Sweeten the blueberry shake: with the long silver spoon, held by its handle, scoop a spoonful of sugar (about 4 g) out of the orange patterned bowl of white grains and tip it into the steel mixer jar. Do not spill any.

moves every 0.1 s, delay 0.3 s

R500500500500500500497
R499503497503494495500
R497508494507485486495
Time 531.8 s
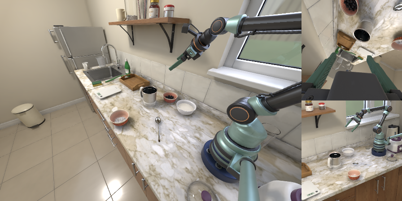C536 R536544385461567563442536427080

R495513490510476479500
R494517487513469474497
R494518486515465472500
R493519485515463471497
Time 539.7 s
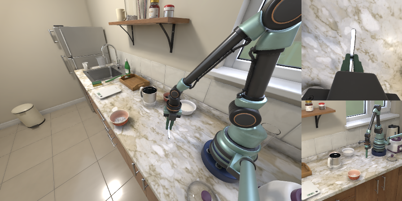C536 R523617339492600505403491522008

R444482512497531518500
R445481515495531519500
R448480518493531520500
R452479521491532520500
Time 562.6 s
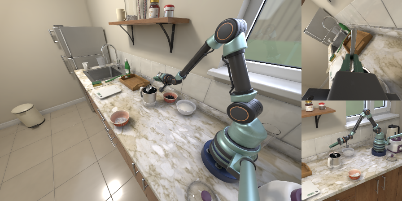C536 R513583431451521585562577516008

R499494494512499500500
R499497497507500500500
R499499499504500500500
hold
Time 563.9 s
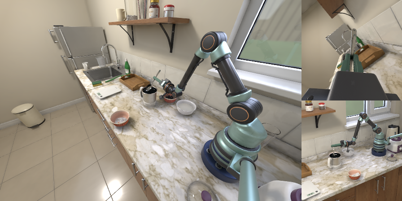C536 R512580427449495586561568540008

R483478486507493463500
R493486476508491461500
R503497465508488460500
R510504460507487462500
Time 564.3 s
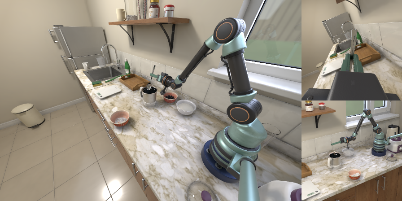C536 R505571424445514582581531549008

R514507458507485464500
R516510458507484466500
R517511457506482467500
R517512457505480468500
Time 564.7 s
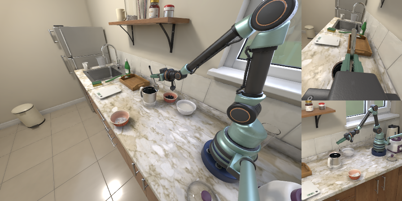C536 R509571407445539574572478566008

R518512457504479469500
R518513458501478470500
R518513459498477471500
R517513460497476472500
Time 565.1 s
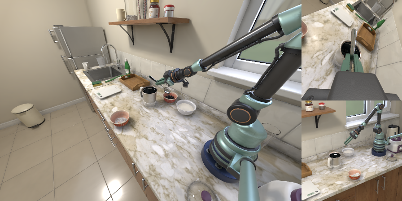C536 R517576388449560562532446578008

R517514461497474473500
R517515461497472474500
R516516461496471476500
R515518462495470477500
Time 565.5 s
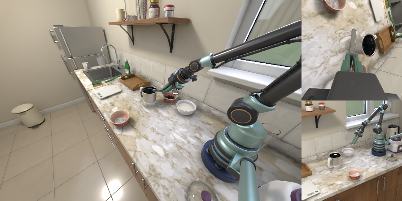C536 R524582371461581543478446581008

R514519463494468478500
R513521464493468480500
R513524466492468481500
R512529469491468482500
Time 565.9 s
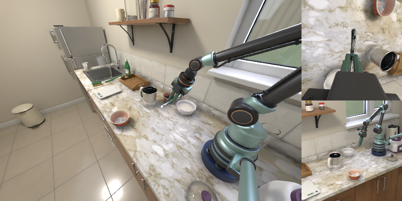C536 R531589354477595521428469562008

R511535473491469484500
R508543483493475489500
R505549492494482493500
R503550497496487496500
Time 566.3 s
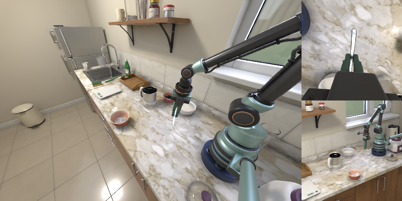C536 R537602340498600501402498521008

R501546499498491499500
R501539499500495501500
R500531500
R500521500502500503500
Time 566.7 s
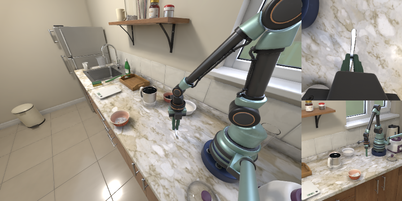C536 R539621338507600495400507500008

R499511500503500504500
R500504500
hold
hold
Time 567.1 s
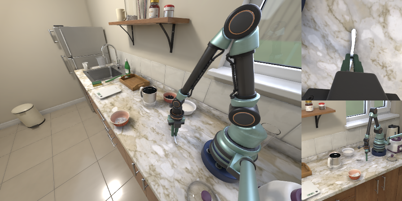C536 R538633338503600498400503497008

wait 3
R499500500500500500522
hold
R500500500
hold
R500499500500500500510
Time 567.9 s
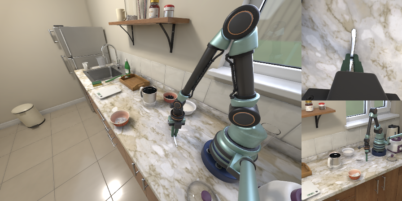C536 R538634338503600498400503497008

R500492500499500499500
R500482500498500497510
R497470502
R495460504500500500510
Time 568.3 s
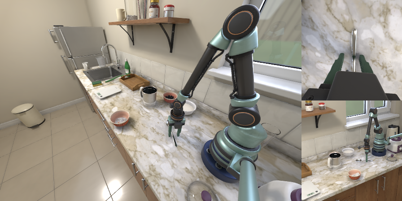C536 R538634338503600498400503497040

R492456506503500504500
R487455509505500508510
R485458510507500510500
R486463510507500510510
